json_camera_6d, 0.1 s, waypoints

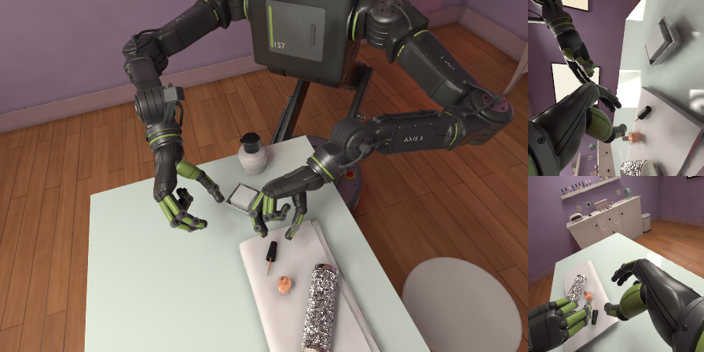R -101 61 589, 75 63 21, -46 71 -53, 45, tips 15 17 124, 24 77 125, 6 77 125, -10 40 66, -21 39 60. L 24 106 625, -16 97 16, 99 16 -2, 32, tips 15 -23 124, 24 -70 125, 6 -70 125, -10 -40 65, -22 -39 59. Camera 655, -7 -63 -78
{"right": {"position": [-0.101, 0.061, 0.589], "rotation": [0.483, -0.303, -0.821, -0.456, 0.714, -0.531], "gripper": 0.045, "thumb": [0.015, 0.017, 0.124], "index": [0.024, 0.077, 0.125], "middle": [0.006, 0.077, 0.125], "ring": [-0.010, 0.040, 0.066], "little": [-0.021, 0.039, 0.060]}, "left": {"position": [0.024, 0.106, 0.625], "rotation": [0.041, -0.151, 0.988, 0.986, 0.165, -0.015], "gripper": 0.032, "thumb": [0.015, -0.023, 0.124], "index": [0.024, -0.070, 0.125], "middle": [0.006, -0.070, 0.125], "ring": [-0.010, -0.040, 0.065], "little": [-0.022, -0.039, 0.059]}}

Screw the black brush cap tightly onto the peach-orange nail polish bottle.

{"right": {"position": [-0.090, 0.088, 0.577], "rotation": [0.385, -0.376, -0.843, -0.464, 0.711, -0.529], "gripper": 0.045, "thumb": [0.015, 0.017, 0.124], "index": [0.024, 0.077, 0.125], "middle": [0.006, 0.077, 0.125], "ring": [-0.010, 0.040, 0.066], "little": [-0.021, 0.040, 0.060]}, "left": {"position": [0.017, 0.123, 0.643], "rotation": [0.085, -0.116, 0.990, 0.978, 0.201, -0.061], "gripper": 0.034, "thumb": [0.015, -0.022, 0.124], "index": [0.024, -0.071, 0.125], "middle": [0.007, -0.071, 0.125], "ring": [-0.010, -0.040, 0.066], "little": [-0.021, -0.040, 0.059]}}
